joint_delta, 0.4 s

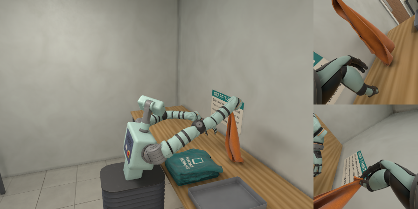R joints 123 28 -34 11 122 -82 -33, 728 -52 438, 39 34 -86, 33 82 47, 0, tips 14 37 103, 19 48 105, 4 42 102. L joints 88 58 -60 87 87 -50 33, 682 122 176, 25 -18 -95, -78 54 -31, 52, tips 13 -7 104, 18 -72 105, 4 -72 105. Torso joints 166. Base. Camera -208 -1281 960, 27 91 -31, 96 -29 -1

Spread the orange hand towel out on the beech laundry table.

R501499500497501499499500t502517492i498487494m500499500 L512491493501475474613499t500500500i500500500m500500500
